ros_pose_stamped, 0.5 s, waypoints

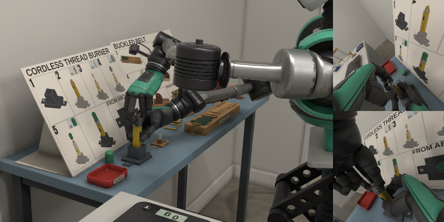R 523 132 65, 2 90 -43, 100 -3 -1, 14, tips 15 32 124, 23 62 125, 6 62 125, -10 43 56, -22 42 51. L 523 135 118, 1 -1 -100, -29 -96 0, 17, tips 15 -32 123, 24 -64 125, 6 -64 124, -10 -43 56, -22 -42 51. Camera 92 1262 530, 28 -91 -31, -95 -31 3
right_pose: {position: {x: 0.5235, y: 0.1323, z: 0.0652}, orientation: {x: -0.609, y: -0.588, z: -0.379, w: 0.373}}
right_gripper: {position: 0.0145}
right_thumb: {thumb_x: 0.0151, thumb_y: 0.0323, thumb_z: 0.1239}
right_index: {index_x: 0.0232, index_y: 0.0621, index_z: 0.1254}
right_middle: {middle_x: 0.0055, middle_y: 0.0615, middle_z: 0.1254}
right_ring: {ring_x: -0.0100, ring_y: 0.0435, ring_z: 0.0556}
right_little: {little_x: -0.0220, little_y: 0.0420, little_z: 0.0508}
left_pose: {position: {x: 0.5229, y: 0.1351, z: 0.1184}, orientation: {x: 0.989, y: -0.145, z: 0.007, w: 0.003}}
left_gripper: {position: 0.0174}
left_thumb: {thumb_x: 0.0148, thumb_y: -0.0315, thumb_z: 0.1235}
left_index: {index_x: 0.0240, index_y: -0.0639, index_z: 0.1246}
left_middle: {middle_x: 0.0058, middle_y: -0.0640, middle_z: 0.1244}
left_ring: {ring_x: -0.0100, ring_y: -0.0432, ring_z: 0.0559}
left_little: {little_x: -0.0219, little_y: -0.0418, little_z: 0.0509}

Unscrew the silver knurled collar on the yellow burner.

right_pose: {position: {x: 0.5232, y: 0.1322, z: 0.0623}, orientation: {x: -0.609, y: -0.589, z: -0.377, w: 0.373}}
right_gripper: {position: 0.0000}
right_thumb: {thumb_x: 0.0141, thumb_y: 0.0578, thumb_z: 0.1139}
right_index: {index_x: 0.0214, index_y: 0.0480, index_z: 0.1204}
right_middle: {middle_x: 0.0051, middle_y: 0.0485, middle_z: 0.1193}
right_ring: {ring_x: -0.0101, ring_y: 0.0437, ring_z: 0.0554}
right_little: {little_x: -0.0216, little_y: 0.0420, little_z: 0.0508}
left_pose: {position: {x: 0.5242, y: 0.1358, z: 0.1190}, orientation: {x: 0.978, y: 0.207, z: -0.001, w: 0.000}}
left_gripper: {position: 0.0022}
left_thumb: {thumb_x: 0.0207, thumb_y: -0.0631, thumb_z: 0.1090}
left_index: {index_x: 0.0213, index_y: -0.0483, index_z: 0.1188}
left_middle: {middle_x: 0.0058, middle_y: -0.0480, middle_z: 0.1174}
left_ring: {ring_x: -0.0102, ring_y: -0.0428, ring_z: 0.0554}
left_little: {little_x: -0.0215, little_y: -0.0418, little_z: 0.0508}
